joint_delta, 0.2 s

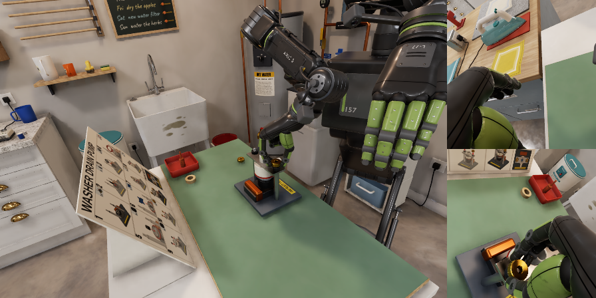R joints 131 11 -126 97 109 -95 146, 461 -124 156, 1 2 -100, 19 -98 -1, 18, tips 16 29 124, 24 62 125, 6 63 125, -10 43 56, -22 41 51. L joints 101 24 -59 90 65 -108 56, 527 96 304, 0 0 -100, -100 0 0, 96, tips 15 12 123, 21 -106 124, 4 -106 125, -13 -107 122, -28 -104 102. Torso joints 404. Base. Camera 911 131 496, -62 -61 -49, -64 76 -12

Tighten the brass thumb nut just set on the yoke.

R456460480356645409681485t501514496i499492497m500492496r500500500l501499501 L500500501502501499501500 B500500500
